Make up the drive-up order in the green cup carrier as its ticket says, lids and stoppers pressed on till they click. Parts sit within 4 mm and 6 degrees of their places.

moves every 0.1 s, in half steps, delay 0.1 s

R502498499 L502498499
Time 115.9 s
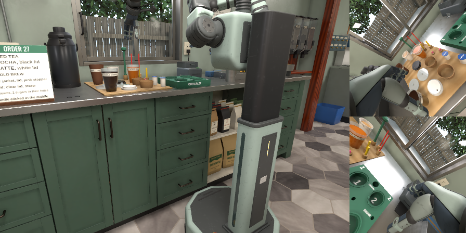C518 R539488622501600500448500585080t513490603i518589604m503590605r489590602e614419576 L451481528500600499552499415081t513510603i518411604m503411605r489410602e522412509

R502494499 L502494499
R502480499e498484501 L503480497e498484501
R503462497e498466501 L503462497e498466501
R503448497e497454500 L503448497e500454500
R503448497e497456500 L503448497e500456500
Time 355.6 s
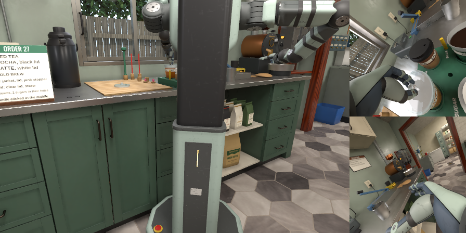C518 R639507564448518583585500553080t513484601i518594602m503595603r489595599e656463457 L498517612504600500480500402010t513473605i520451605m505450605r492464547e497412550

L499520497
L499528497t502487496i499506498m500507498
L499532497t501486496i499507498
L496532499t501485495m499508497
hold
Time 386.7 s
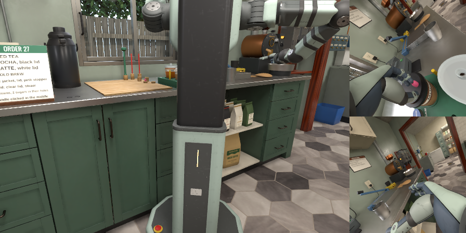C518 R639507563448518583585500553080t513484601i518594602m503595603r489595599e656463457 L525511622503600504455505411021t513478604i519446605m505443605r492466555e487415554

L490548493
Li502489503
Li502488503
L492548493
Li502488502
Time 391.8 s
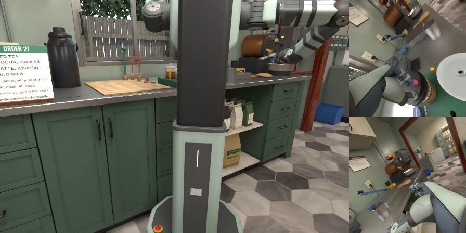C518 R639507564448518583585500553080t513484601i518594602m503595603r489595599e656463457 L525511621501600502455502411020t513478604i519448603m505443605r492466555e488414554

L492540493i501491503
Li501489504
Li502487505
Li502485505
Li502483505
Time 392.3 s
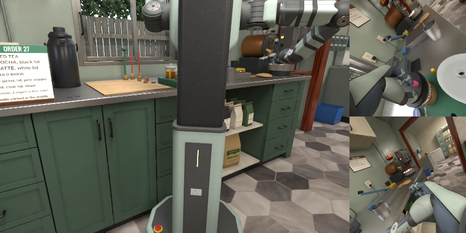C518 R639507563448518583585500553080t513484601i518594602m503595603r489595599e656463457 L525511621502600503455504411018t513478604i519451603m505443605r492466555e488415554

L490542493i502482504
L492546493i502482504
Li503481504
Li503480504
Li503479504
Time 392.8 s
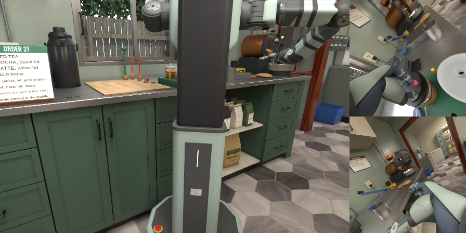C518 R638507563448518583585500553080t513484601i518594602m503595603r489595599e656463457 L525511621502600504455504411019t513478604i519448604m505443605r492466555e488415554

Li503479503
hold
L493546496t500502500i503478502m500499500
L492532498i503477501m500498500
L487516496i503477501
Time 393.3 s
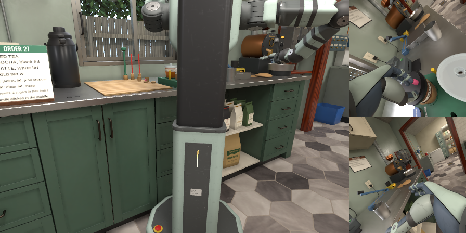C518 R638507563448518583585500553080t513484601i518594602m503595603r489595599e656463457 L525511621502600504455504411022t513478604i520444605m505443605r492466555e488415554

L468506494
L444498490494502504500
L416494481i500491499
L399488474499504502500i498510500
L391490467i498517499
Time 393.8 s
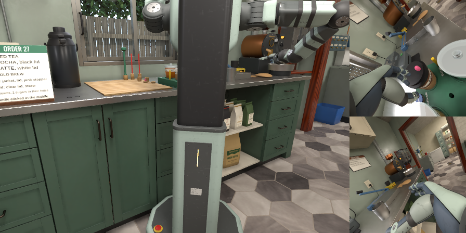C518 R639507565448518583585501553080t513484601i518594602m503595603r489595599e656463457 L512510618500600500454500411035t513480604i522423606m505441605r492466555e481411551

L391496467500504500500i498516499
L394506470500504500500
L393514474500504500500
L395522475500504500500i500502500
L395528475500504500500i500501500
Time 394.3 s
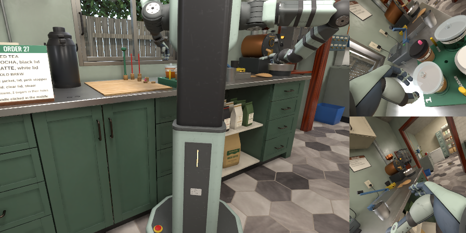C518 R639507564448518583585500553080t513484601i518594602m503595603r489595599e656463457 L484511611500600501451500413026t513480604i520441605m505441605r492466555e462409546

L397534473499504502500
L402542473
L413556476500502500500
L428566483500502500500
L447568487
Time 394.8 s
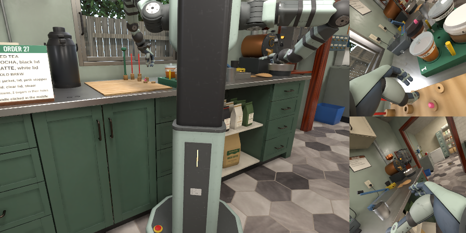C518 R638507564448518583585500553080t513484601i518594602m503595603r489595599e656463457 L460522605500600501448500414026t513480604i520441605m505441605r492466555e446416544

L467560491500502500500
L485546493
L495530496
L499514497
hold
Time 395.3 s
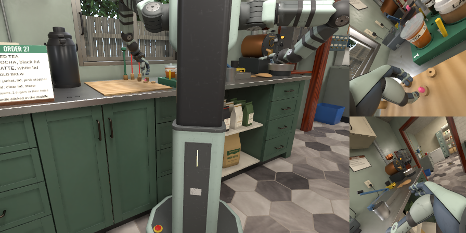C518 R638507564448518583585500553080t513484601i518594602m503595603r489595599e656463457 L454534604500600500447500415026t513480604i520441605m505441605r492466555e440426548

hold
hold
L501500498
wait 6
L501498498
hold
hold
L501502498
L500520500e495520509
L502538501e491534514
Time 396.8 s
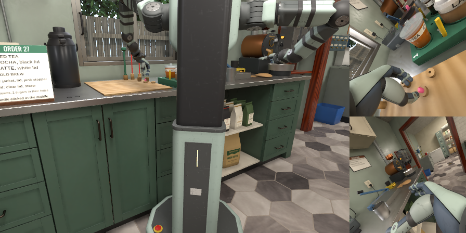C518 R638507564448518583585500553080t513484601i518594602m503595603r489595599e656463457 L454535604500600500447500415026t513480604i520441605m505441605r492466555e440427548

L500542500498500499500
L498534499
L499518497
hold
hold
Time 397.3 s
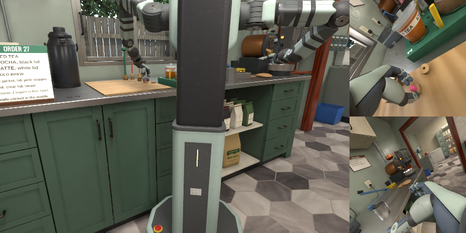C518 R638507564448518583585500553080t513484601i518594602m503595603r489595599e656463457 L454543604500600499447499415026t513480604i520441605m505441605r492466555e438434551

hold
Lt500499500i500502500m500502500
L498500499503500499500t500496500i500505500m500505500
Li500505500
L499500497t500496500i500505500m500505500
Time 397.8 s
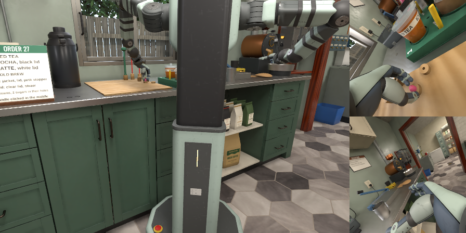C518 R638507564448518583585500553080t513484601i518594602m503595603r489595599e656463457 L455543604500600500447500415023t513479604i520443605m505443605r492466555e438434551

Lt500496500i500505500m500505500
Li500505500m500505500
Lt500496500i500506500m500505500
Lt500496500i500506500m500505500
Lt500501500i500506500m500501500
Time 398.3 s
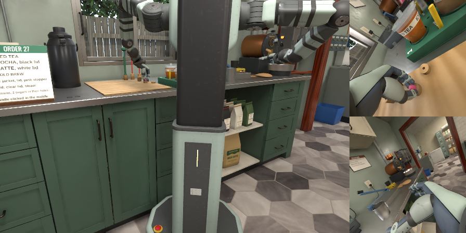C518 R638507564448518583585500553080t513484601i518594602m503595603r489595599e656463457 L454543604500600501447501415010t513473604i520451606m505450606r492466555e438434551

Lt500499499i499502499m500501499
Lt500493498i499502498m500503498r500500499
L499500497499500502500t501488497i499502498m500505498r500500497
Lt501490498m500504499
hold
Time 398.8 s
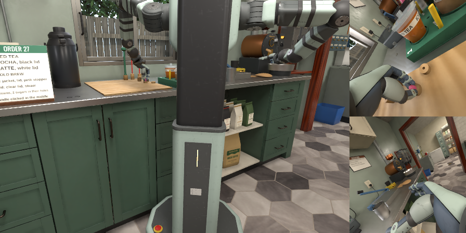C518 R638507564448518583585500553080t513484601i518594602m503595603r489595599e656463457 L454543604500600500447500415007t513473604i520453605m505452605r492466554e438434551

Lt500493498i499504499m499505498r500500498
Lr500500498
Lr500500498
L501496498
L501476498i499503499r500500498
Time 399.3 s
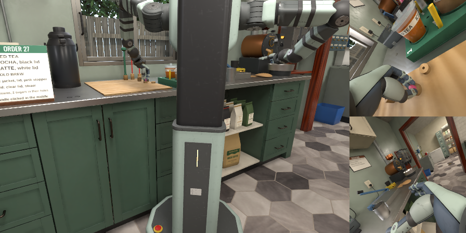C518 R638507564448518583585500553080t513484601i518594602m503595603r489595599e656463457 L454543604500600500447500415007t513472604i520454605m505452606r492466551e438434551

L503454497500502500500
L522432490500510500500
L544422481500518500500r500499498
L568424471500526500500
L584434466500532500500
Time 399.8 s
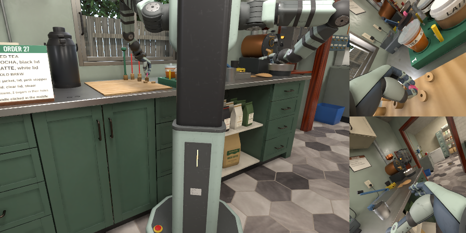C518 R638507564448518583585500553080t513484601i518594602m503595603r489595599e656463457 L459531602500600500442500419007t513472604i520453605m505452606r492466549e441424547

L594444463498536499500
L596450464498538499500
L596456462500540500500
L599460460500540500500
L599464460500538500500
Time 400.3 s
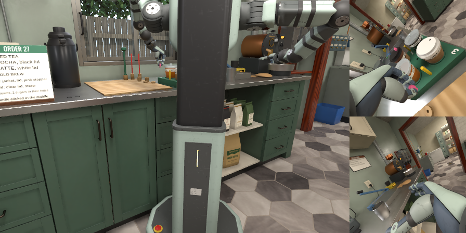C518 R639507564448518583585500553080t513484601i518594602m503595603r489595599e656463457 L483516593499600500419499441007t513472604i520453605m505452606r492465548e453411543

L599470460501538498500
L599478460501540498500
L594488463498538499500
L580502467498532499500
L563512474500526500500
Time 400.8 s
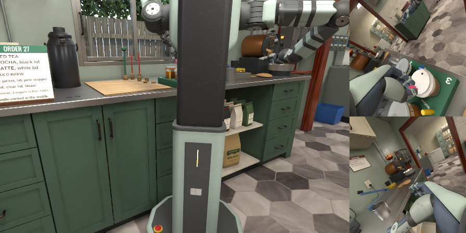C518 R639507564448518583585500553080t513484601i518594602m503595603r489595599e656463457 L509510583499600500404499473007t513472604i520453605m505452606r492465548e466405543

L539520483501516498500
L518522489501508498500
L504516495
hold
L498500499500500500500
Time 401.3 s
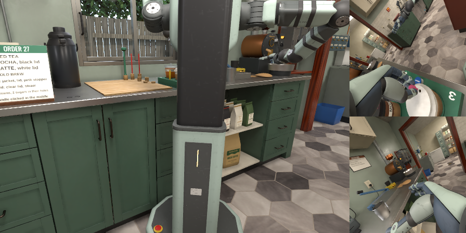C518 R639507564448518583585500553080t513484601i518594602m503595603r489595599e656463457 L519514579500600500401500486007t513472604i520453605m505452606r492465548e473408548

hold
hold
hold
hold
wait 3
L497498497t499492498r499499500
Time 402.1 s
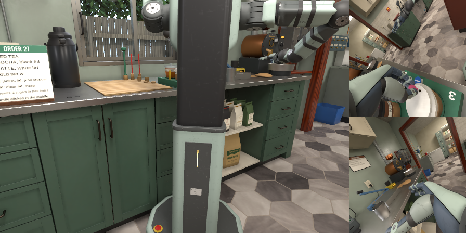C518 R639507564448518583585500553080t513484601i518594602m503595603r489595599e656463457 L519515580500600500401500486007t513472604i520453605m505452606r492465548e473408548

hold
hold
hold
L494508498
L494514500
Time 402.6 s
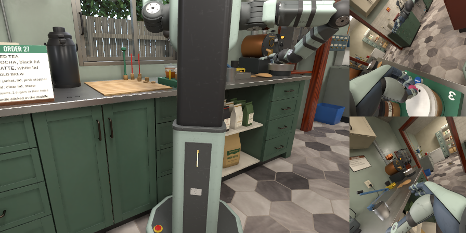C518 R639507564448518583585500553080t513484601i518594602m503595603r489595599e656463457 L519514579500600500401500486007t512472605i520454605m505452606r491464548e473408548

L496516501t500491497r500500499
L496512499
L497506497
L497502497m500505497
Li499504499
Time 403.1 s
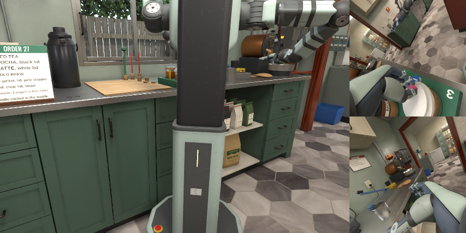C518 R639507564448518583585500553080t513484601i518594602m503595603r489595599e656463457 L518518580500600500401500486006t512472604i520453605m505452606r491464547e473410550

Lt500491497m500506497
L498500499
L498504499502500501500t500490497i499504498
L499506497504500499500
L499508496506500500500
